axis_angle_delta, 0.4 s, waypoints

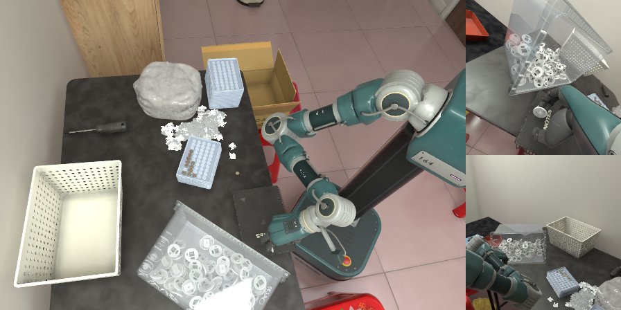R 421 -207 53, -2 3 -100, 70 -72 -3, 43, tips 15 18 124, 24 76 125, 7 75 125, -10 40 66, -22 39 59. Camera 731 -259 949, -45 -21 -87, -56 82 10

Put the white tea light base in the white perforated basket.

position: -1.5 2.0 0.0; rotation: -0.71 -0.70 0.05 7.9; thumb: 0.0 0.0 0.0; ring: 0.0 0.0 0.0; little: 0.0 0.0 0.0
